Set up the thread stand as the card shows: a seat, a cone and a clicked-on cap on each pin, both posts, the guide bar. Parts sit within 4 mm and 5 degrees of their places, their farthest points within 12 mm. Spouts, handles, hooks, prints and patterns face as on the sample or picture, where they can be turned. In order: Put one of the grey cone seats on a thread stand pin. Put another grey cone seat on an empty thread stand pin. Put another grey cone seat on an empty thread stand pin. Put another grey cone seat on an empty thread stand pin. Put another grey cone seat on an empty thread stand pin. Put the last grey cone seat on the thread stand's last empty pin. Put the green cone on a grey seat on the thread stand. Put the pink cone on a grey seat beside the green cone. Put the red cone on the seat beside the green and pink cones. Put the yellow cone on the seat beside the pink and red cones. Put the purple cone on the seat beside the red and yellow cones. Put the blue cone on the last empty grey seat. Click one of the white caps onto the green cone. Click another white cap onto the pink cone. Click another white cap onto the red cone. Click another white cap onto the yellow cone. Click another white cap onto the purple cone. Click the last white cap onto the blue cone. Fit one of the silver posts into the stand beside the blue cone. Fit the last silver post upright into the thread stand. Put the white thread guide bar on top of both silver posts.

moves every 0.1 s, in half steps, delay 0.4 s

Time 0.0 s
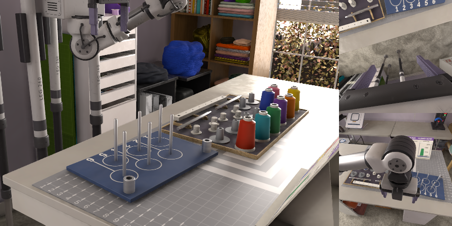C519 R458540545500600500440501420110e503515615

hold
B505500500
B518500500
B534500500
B548500500
B554500500
B552500501
B542500501
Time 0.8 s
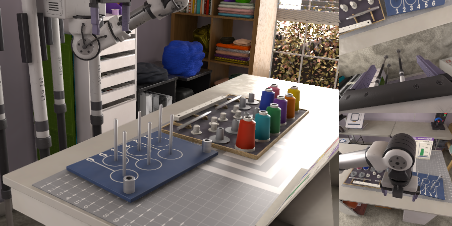C519 R460539543501600500440501420110e505515614

B526500500
hold
hold
hold
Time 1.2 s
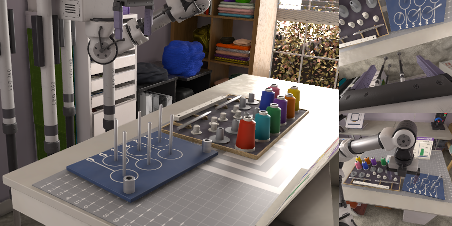C519 R479540530500600501441501420110e521515602

hold
hold
hold
hold
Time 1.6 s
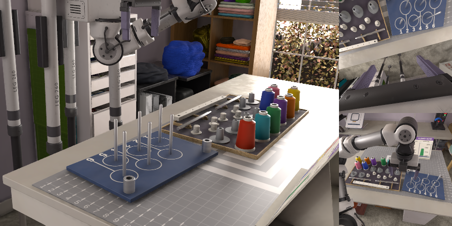C519 R481540527500600500440501420110e527515598

R508508498500500500460
R520518493500500500460
R539534488500500500460
R556546483
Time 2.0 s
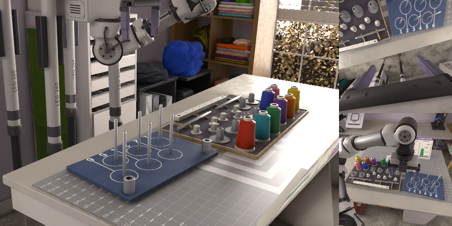C519 R481540527500600500440501420110e526515598

R570560478500500500460
R578566473500500500460
R580570472500500500461
R581568475e516540512
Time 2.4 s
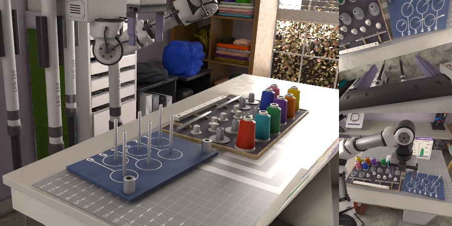C519 R487545526500600501440501420096e528518598

R581570475e505512519
R582568473e504510516
R582568473e508522507
R582570473498500499500e513538498
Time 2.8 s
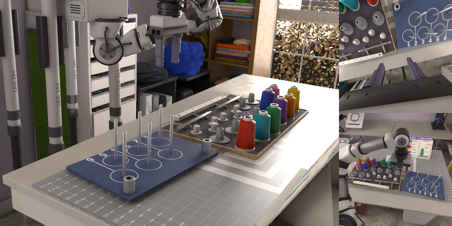C519 R502558520500600501440500420053e533528599

R579570474e512542491
R577570475
R571566476
R562558480
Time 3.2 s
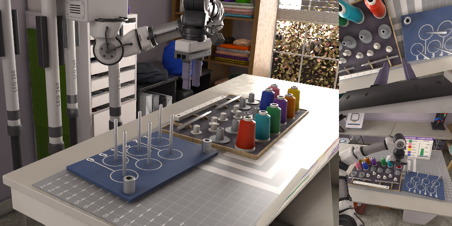C519 R519572515499600501440500420036e535532602

R543542485
R524528491
R509514496
hold
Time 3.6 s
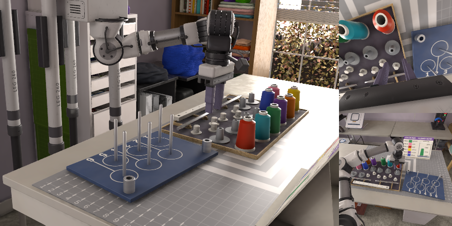C519 R534587510499600501440500420036e537541599

hold
hold
hold
hold
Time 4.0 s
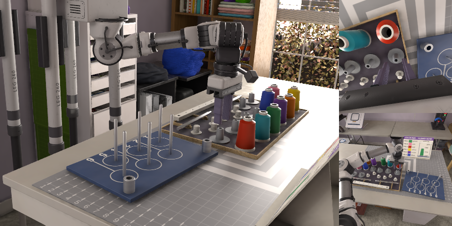C519 R539592508500600500440500420036e537545598

R500498500
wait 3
R500508500
R497516501
R496528500
R496534500
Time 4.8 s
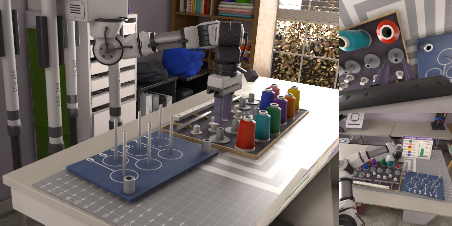C519 R539592508500600500440500420036e537544598

R497532501
R500522500
R500510500
hold
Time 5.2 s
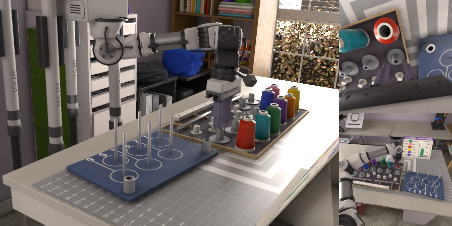C519 R538595508500600500440500420036e538546598

hold
R500500500500498500465
hold
hold
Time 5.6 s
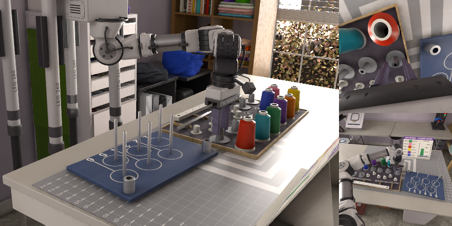C519 R538599508500600500440500420036e538548599

hold
hold
hold
R500498500
R500488500
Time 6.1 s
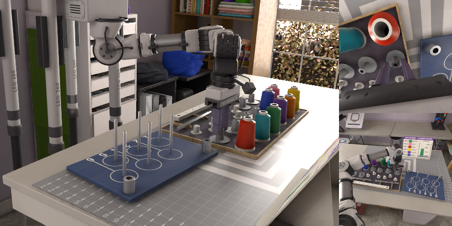C519 R538599508500600500441500419025e538548599

R498472499
R489444496
R478422494
R457410491
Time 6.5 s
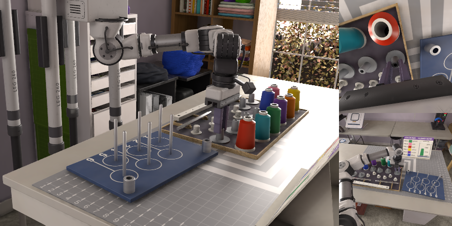C519 R538599508500600500441500419018e538548599

R436412487
R419422481
R407436477
R401448476
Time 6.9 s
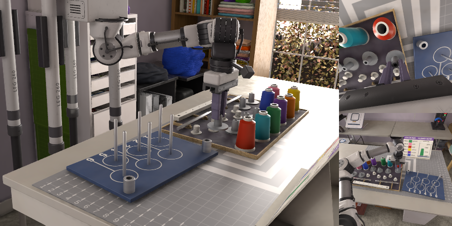C519 R535587507500600500441500419018e537543597

R397460475
R401472476
R412486477
R440502484
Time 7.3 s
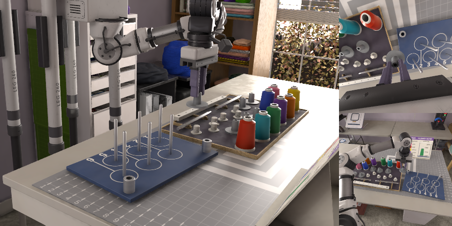C519 R518572504500600500441500419018e534534592

R467512493
R488512498
hold
hold
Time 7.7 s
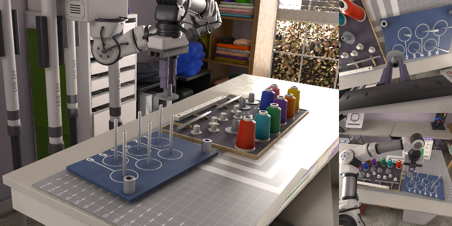C519 R499567499501600500441501419018e530528583

hold
hold
hold
R502500501
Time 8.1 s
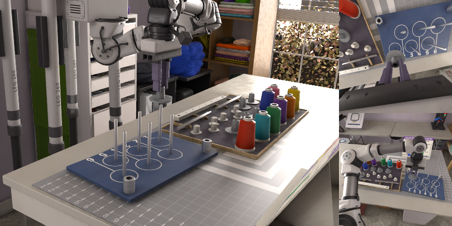C519 R496568498500600500441500419018e530528580

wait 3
R500510500
R502518501
R502522501
R500522500
R500532500
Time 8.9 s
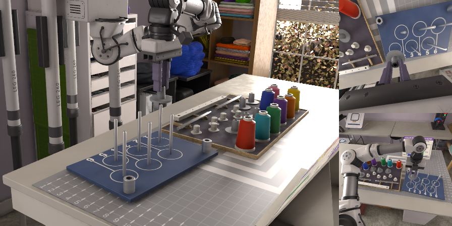C519 R497568499500600500441500419018e530529581

R500548500
R501570498
R501584498
R500586500
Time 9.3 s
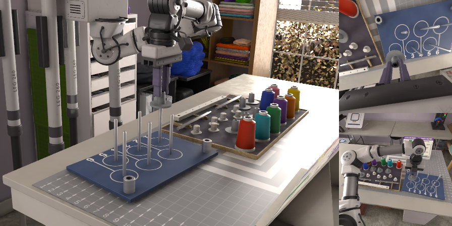C519 R497573499500600500441500419018e531530581

R500576500
R500554500
R500534500
R502516501
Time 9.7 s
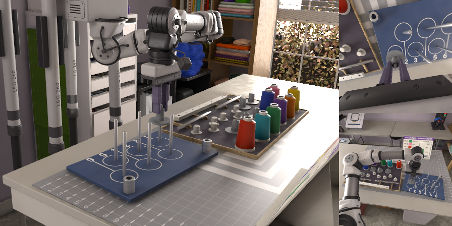C519 R497586499500600500441500419018e533537581

hold
hold
R500504500500500500515
hold
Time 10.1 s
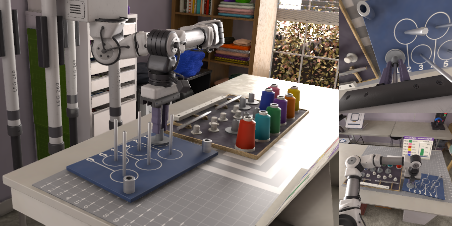C519 R497598499500600500441500419018e534542581

hold
hold
R500498500
hold
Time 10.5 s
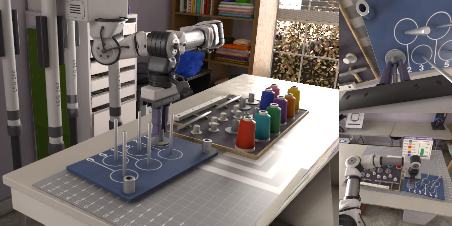C519 R497598499500600500441500420019e534542581

R500492500
R500482500
R500460500
R500434500
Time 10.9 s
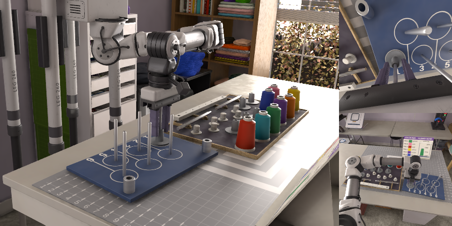C519 R497598499500600500441500419033e534543581

R503412502
R509398505
R523408513
R539432520
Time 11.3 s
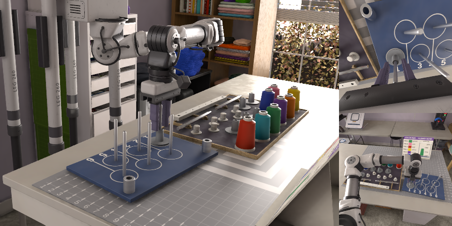C519 R497593499500600500441500419033e534541581

R561468530
R578500540
R590524547500500500503
R596534550
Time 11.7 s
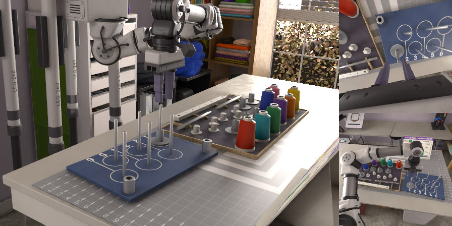C519 R500574500500600500441500419033e532532583

R596536550
R594538549
R595540548
R595540548
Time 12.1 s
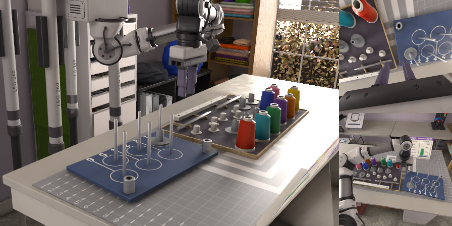C519 R516574508500600500441500419033e534534594

R589542546
R578542540
R561540530
R537530519
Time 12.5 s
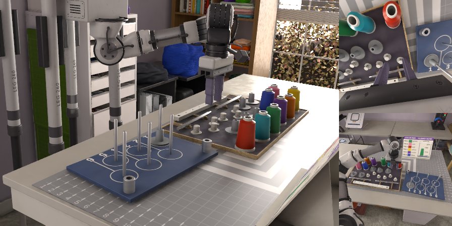C519 R536582518500600500441500419036e537540606

R516520509
R505508503
hold
hold
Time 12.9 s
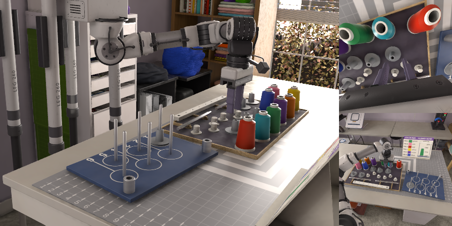C519 R550591526500600500441500419036e537546614

R500506500
R501514498
R501526498
R499532497
R498530499
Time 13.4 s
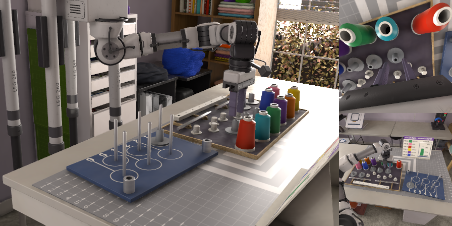C519 R552592526500600500441500419036e537547615

R500520500
hold
hold
R500500500500500500464
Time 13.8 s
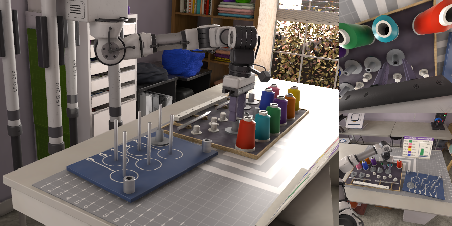C519 R552597526500600500441500419036e538550615

hold
hold
hold
hold
hold
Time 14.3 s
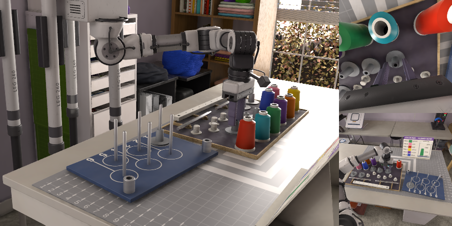C519 R552599526500600500441500419036e538551615

R500498500
R498490499
R496476495
R486454485
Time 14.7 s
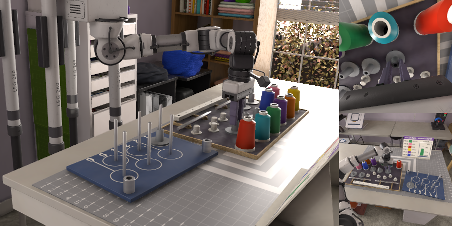C519 R552599526500600500441500419019e538551615

R474438473
R455432458
R442436444
R434444434
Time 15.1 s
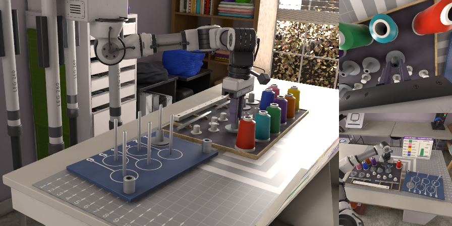C519 R551596525500600500441500419019e538550615

R430452430
R426460428
R426464428
R426464428
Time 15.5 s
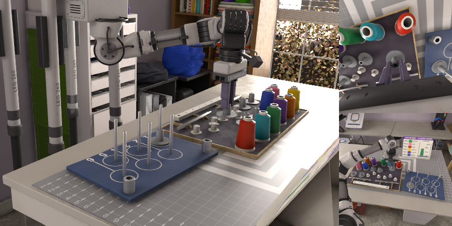C519 R542583516500600500441500419019e537542607

R424466427
R425466425
R426470428
R432476433
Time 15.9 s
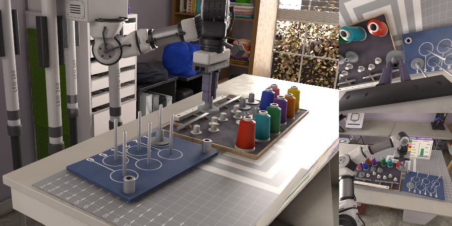C519 R527575502500600500441501419019e535536592

R442488444
R462502462
R480512479
R493510492
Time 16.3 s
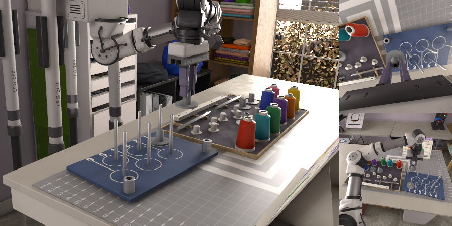C519 R511568487500600500441501419019e529531575

hold
hold
hold
R500508500
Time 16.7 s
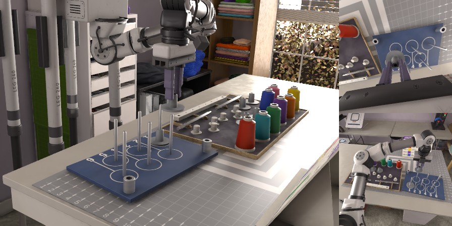C519 R504568480500600500441500419019e525531566

R500516500
R500522500
R500524500
R500534500
R502548501
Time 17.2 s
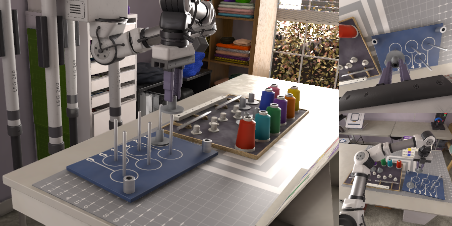C519 R504570480500600500441500419019e525531565

R502570501
R500584500
R501586498
R500574500
